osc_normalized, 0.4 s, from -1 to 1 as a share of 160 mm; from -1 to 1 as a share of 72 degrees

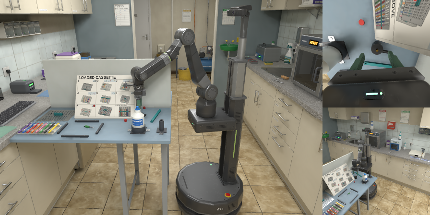R 550 100 990, 0 0 -100, -15 -99 0, 70. Base. Camera 588 1570 1555, -11 -92 -37, -99 13 -2

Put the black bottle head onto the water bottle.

[-0.001, -0.011, -0.084, -0.001, -0.006, -0.021, -0.27, 0.000, 0.000, 0.000]
